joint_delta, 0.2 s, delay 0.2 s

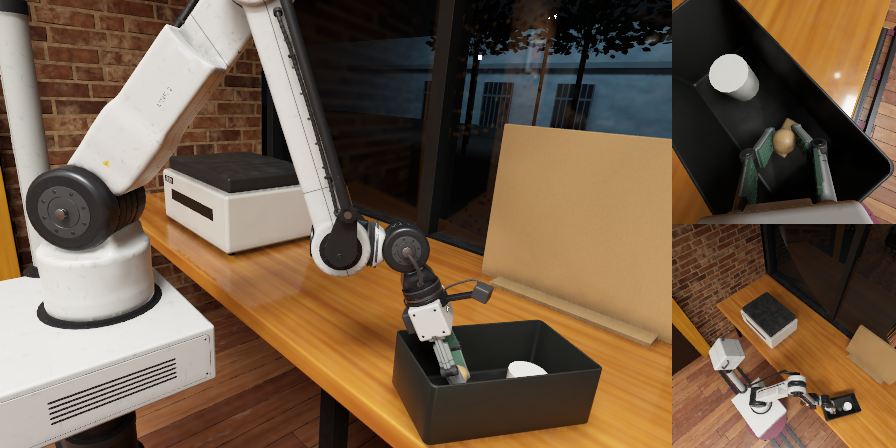R joints 44 39 161 -8 63 -162, 460 -454 64, 24 -40 -89, -86 -51 0, 24. Torso joints 311. Base. Camera -112 -776 519, 63 72 -30, 76 -64 5

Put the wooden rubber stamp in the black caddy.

R500510507501502500477 B500500500
